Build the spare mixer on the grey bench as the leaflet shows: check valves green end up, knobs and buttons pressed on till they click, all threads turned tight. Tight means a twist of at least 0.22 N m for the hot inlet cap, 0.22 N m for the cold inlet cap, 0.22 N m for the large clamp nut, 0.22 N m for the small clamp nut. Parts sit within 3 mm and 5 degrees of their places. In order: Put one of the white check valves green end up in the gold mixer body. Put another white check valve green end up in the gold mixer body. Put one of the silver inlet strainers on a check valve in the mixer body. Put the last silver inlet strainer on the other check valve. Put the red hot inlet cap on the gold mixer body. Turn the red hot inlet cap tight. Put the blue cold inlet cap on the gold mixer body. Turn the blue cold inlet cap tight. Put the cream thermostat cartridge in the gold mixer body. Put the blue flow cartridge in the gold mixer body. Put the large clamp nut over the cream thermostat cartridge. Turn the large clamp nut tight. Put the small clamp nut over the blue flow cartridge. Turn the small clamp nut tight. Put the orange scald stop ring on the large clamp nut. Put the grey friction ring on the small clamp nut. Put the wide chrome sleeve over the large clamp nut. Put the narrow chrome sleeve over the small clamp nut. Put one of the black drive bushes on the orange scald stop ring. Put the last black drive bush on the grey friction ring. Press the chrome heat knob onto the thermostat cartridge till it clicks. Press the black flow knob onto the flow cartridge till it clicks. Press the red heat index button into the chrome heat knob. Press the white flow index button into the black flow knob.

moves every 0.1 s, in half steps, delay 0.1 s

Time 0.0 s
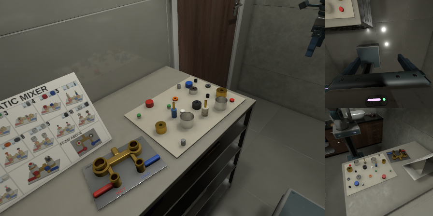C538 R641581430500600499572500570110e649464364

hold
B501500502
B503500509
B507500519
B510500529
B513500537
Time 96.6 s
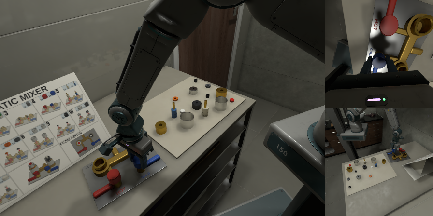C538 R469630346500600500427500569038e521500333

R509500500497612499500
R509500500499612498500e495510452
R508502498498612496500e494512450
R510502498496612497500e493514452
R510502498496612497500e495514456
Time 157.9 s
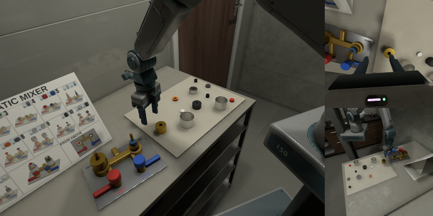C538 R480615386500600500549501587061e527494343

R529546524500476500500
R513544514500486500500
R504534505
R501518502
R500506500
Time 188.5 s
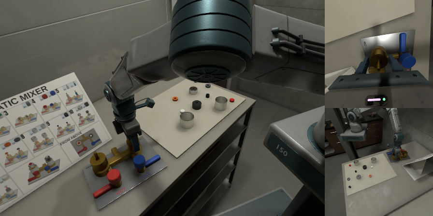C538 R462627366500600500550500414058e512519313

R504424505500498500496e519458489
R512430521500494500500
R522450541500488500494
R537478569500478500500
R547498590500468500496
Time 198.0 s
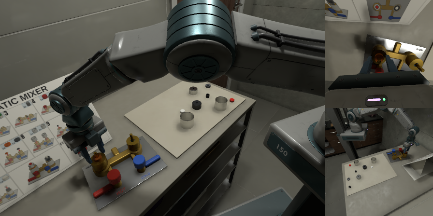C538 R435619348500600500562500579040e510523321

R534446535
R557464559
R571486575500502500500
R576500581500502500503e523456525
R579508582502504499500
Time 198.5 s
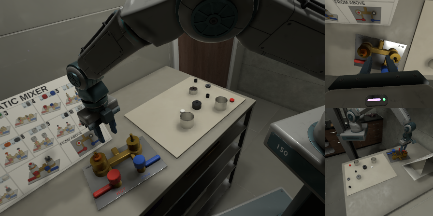C538 R448609361499600500563501578041e516508325

R579510582
R579512582500504500500
R577514583
R577514583500502500500
R579512582501502497500
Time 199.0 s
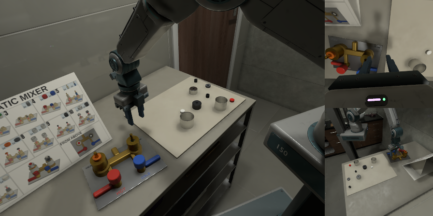C538 R468613383499600500565501576043e521500335

R579512582501504497500
R579512582500504500500
R580512584500504500500
R578512585
R577512583500502500500
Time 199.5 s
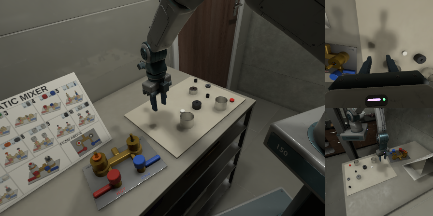C538 R489616404500600500567500574043e527497350

R577512583500504500500
R579512582
R579512582502502499500e524510555
R579512582502502499500e524514555
R579512582500504500500
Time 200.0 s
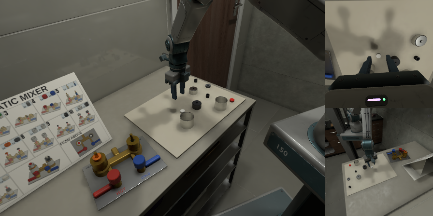C538 R510619426500600500569500573043e533498366

R579512582500504500500
R578512585
R579512582502504499500
R579512582
R576514581500504500500
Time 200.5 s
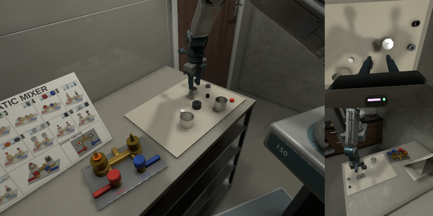C538 R530622447500600500571500570043e542503382

R572516577
R567518570500502500500
R558520561503502501500
R544528546
R528534531
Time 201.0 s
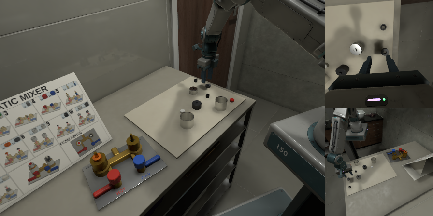C538 R548627465500600500572500569043e552511396

R513528514
R504518505
hold
hold
hold
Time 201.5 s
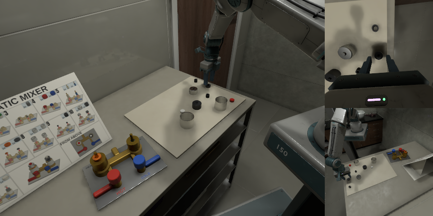C538 R550632468500600500572500569043e555517400

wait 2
R498510501
R496518502
R496526502
R498526501
R500520500
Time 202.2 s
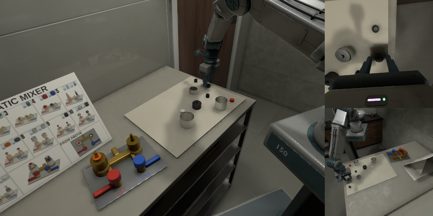C538 R550636469500600500572500569043e554519401

R500510500
hold
R500500500
R500500500500500500460
R500500500500500500460
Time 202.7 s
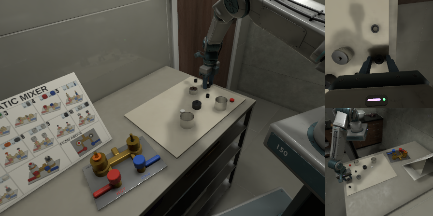C538 R550638469500600500572500569040e554521402

R499500498500500500473
hold
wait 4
R499486498
R495470494
R476456474e479462470
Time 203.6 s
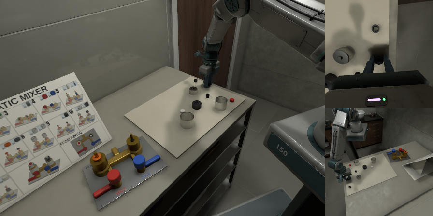C538 R550637468500600500572500569027e554520402

R459452451
R441456431499500498500
R434464421
R431474415
R429478416
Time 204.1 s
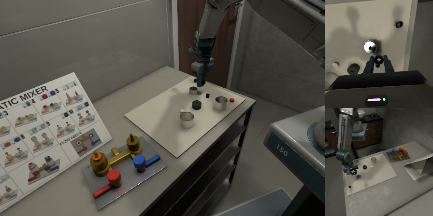C538 R536626453500600501573500569027e547508390

R429480416
R429480416
R429480416498500501500
R429480416
R431480415
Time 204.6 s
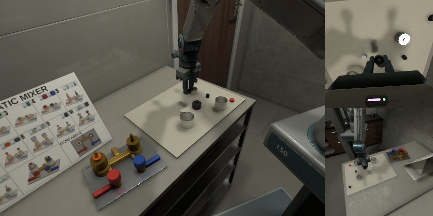C538 R518621431500600500573500569027e538499374

R428480415e468484429
R428480415
R428480415
R431482415
R429480416
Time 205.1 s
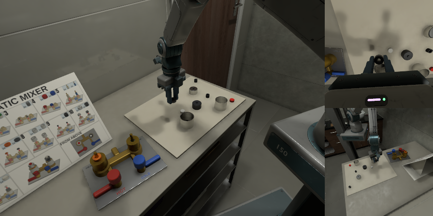C538 R499615409500600500573500569027e531495356

R427480417
R429480416
R429480416
R430480418
R433482419
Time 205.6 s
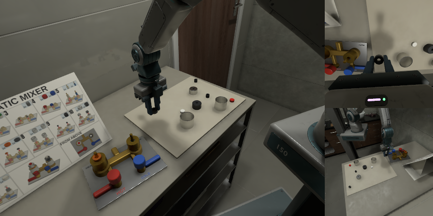C538 R480610387500600500573500569027e526494339

R434484421
R439490427
R445498435
R460512453
R474522468498500501500
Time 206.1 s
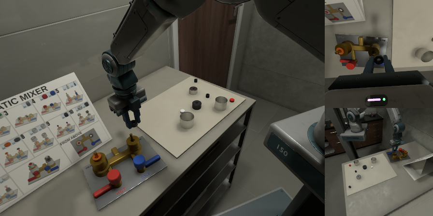C538 R464608369500600501573499569027e523496327

R486522485
R496514495
R500506500
hold
hold
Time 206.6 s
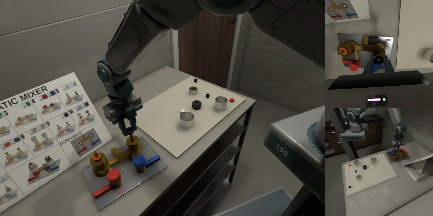C538 R462612366500600500573500569027e521500326

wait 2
R499510503
R500520504
R500524504
R501522502e491516495
R500528500e489520496
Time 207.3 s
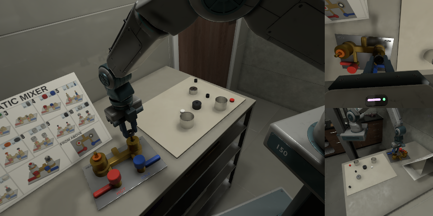C538 R462615366500600500573500569027e519502327

R500542500
R498536501
R500522500
R500510500
hold
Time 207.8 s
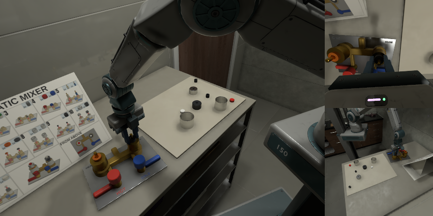C538 R462623366500600500573500569027e517507327

hold
R500504500500500500513
hold
hold
hold
R501494502
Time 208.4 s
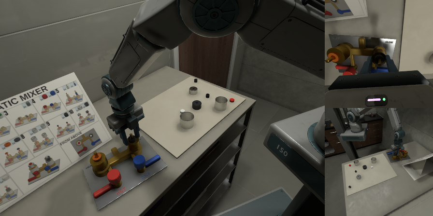C538 R462623366500600500573500569040e517507326

R501480502
R504458503500500500503
R511444504
R530446517500500500508
R559464536
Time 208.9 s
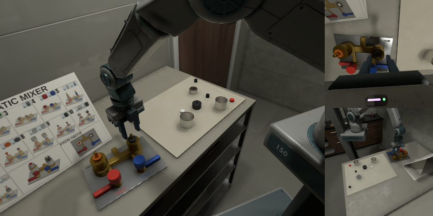C538 R463614367500600500573500569051e519502326

R583484554500502500509
R595500559
R597510560500502500508
R597514560
R597516560500502500505
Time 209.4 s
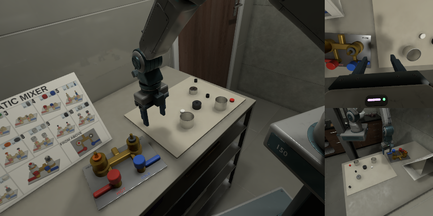C538 R486612381499600500574500568068e528491334

R595516559
R588520555
R580522551501502497500
R565528540e505506539
R547534529e499514536
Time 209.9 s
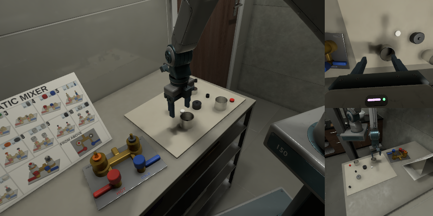C538 R509617395500600500575500567073e534487348

R528532518e497516530
R512524507e497512517
R503512501e496508506
Re498504501
hold
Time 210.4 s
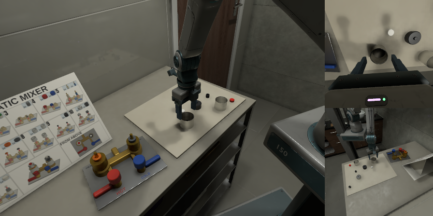C538 R514623398500600500575500567073e534490354

hold
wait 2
R500514500
R500530500
R500542500
R502546499
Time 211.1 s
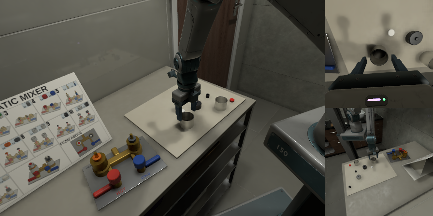C538 R514626398500600500575500566073e533492356

R502534499
R500518500
hold
R500502500
hold
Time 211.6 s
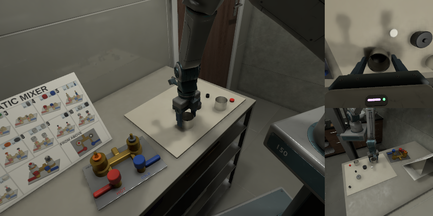C538 R514633398500600500575500566073e531497359

R500500500500500500460
R500500500500500500460
R500500500500500500460
R500500500500500500490
R500500500500500500490
R500500500500500500490
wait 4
R499484498
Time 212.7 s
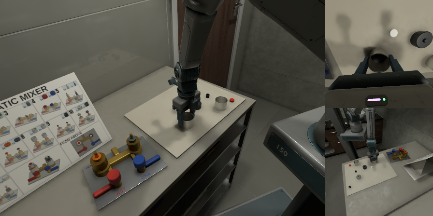C538 R514634398500600500575500566058e531497359

R496466497
R481442489
R464428475500498500500
R442428461500494500500
R425440449500494500500
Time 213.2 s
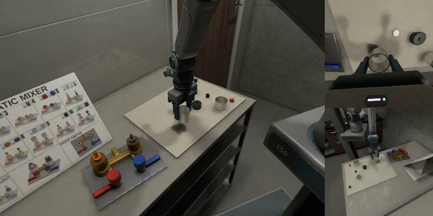C538 R509621395500600500574500567058e533490352

R413454444500494500500
R407464440500494500500
R407468440500494500500e477512442
R407470440e477516447
R407472440498496501500e480518454
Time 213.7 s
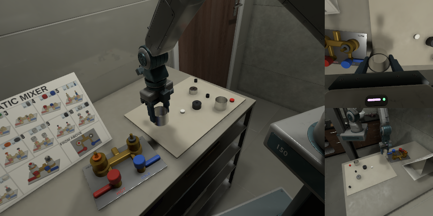C538 R486610380500600500570499571058e530489335

R407472440498494501500
R407472440500494500500
R405470441500494500500
R407470440500494500500
R408472442499494503500
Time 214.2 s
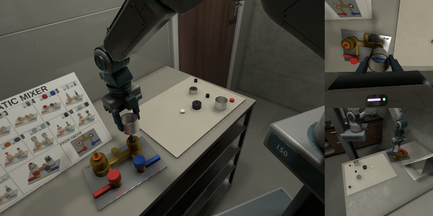C538 R461602364501600500567499574058e524495324

R411478443499494503500
R415486447500494500500
R425502454500494500500
R439518460
R461534474499498503500
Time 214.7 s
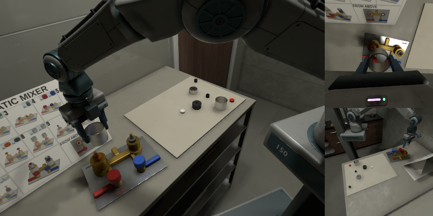C538 R439599351501600500563499578058e517507321

R478540486
R492532497500498500500
R497518499
hold
hold
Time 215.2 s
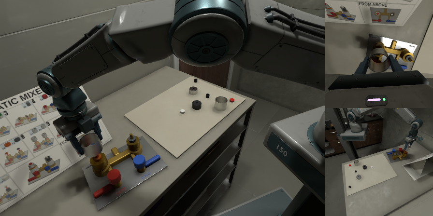C538 R435607348500600500562500579058e513516321

hold
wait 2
R501514502
R503530501
R502544499
R500546500
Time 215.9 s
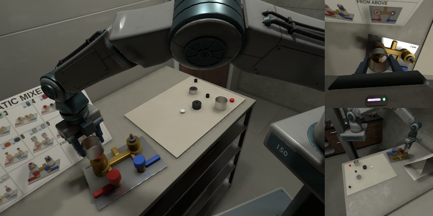C538 R435611348500600500562500579058e512517321

R500540500
R500530500
R500526500
R500530500
R500538500
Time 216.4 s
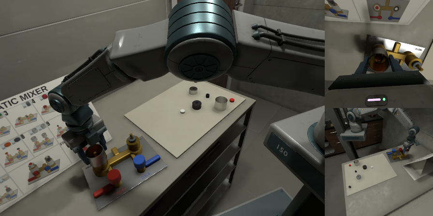C538 R435620348500600500562500579058e510522322

R500542500
R500534500
R500522500
R500508500
R500504500
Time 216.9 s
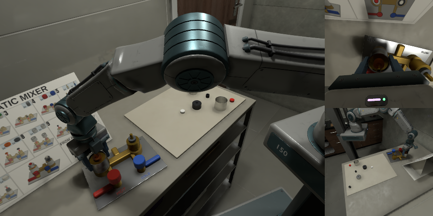C538 R435628348500600500562500579058e509528322

hold
hold
R500504500498500501513
hold
hold
hold
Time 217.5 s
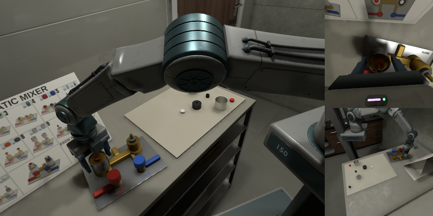C538 R435629348500600500562500579071e509528322

R502490499e500496491
R500476500
R500452500
R501430502
R512424507
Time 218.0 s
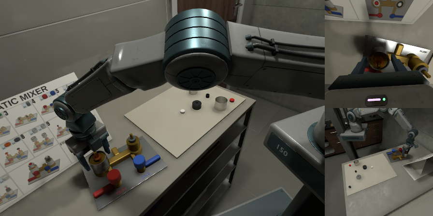C538 R435624348500600500562500579071e509525321

R533436518
R556456533500502500497
R580476551500502500497
R595492561
R601500563
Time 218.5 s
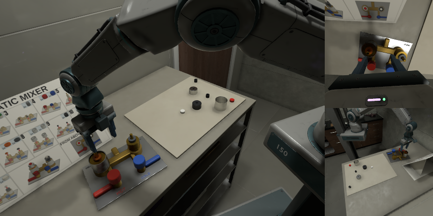C538 R446610355499600500562501578068e516508322

R600506561
R598506562502502499500
R598506562e528462526
R599506564
R601508563
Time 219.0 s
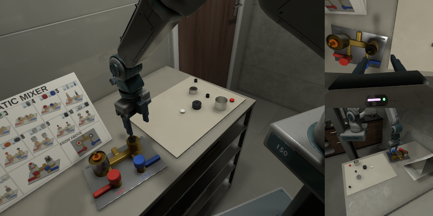C538 R472611371499600500563500578068e525494329

R601508563499502498500
R598506562
R598506562
R599508564502502499500
R599506564
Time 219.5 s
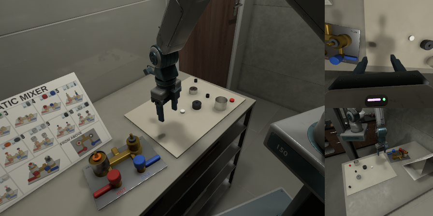C538 R498613387500600500564501577068e533486342

R598506562
R600506561
R601508563500502500500
R599506564
R598506562
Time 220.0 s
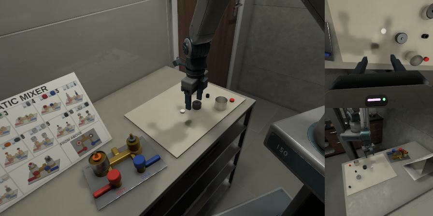C538 R524615404499600500565500576068e543483357

R597508560e536502552
R591512556501502497500e533508551
R580516553e533510551
R565520544e530514550
R548528530e521518545
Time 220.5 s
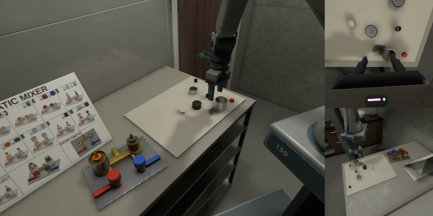C538 R549617419500600500566500575068e554483372

R530530517e510520535
R512524507e503516521
R503512501e500508509
R500504500e499502503
hold
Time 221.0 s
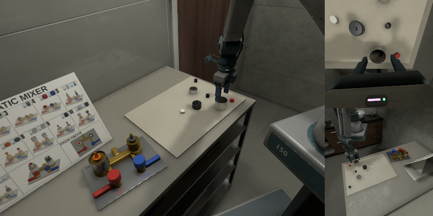C538 R556623423500600500566500576068e557487380

hold
hold
hold
R498514496
R496528495
R497542495
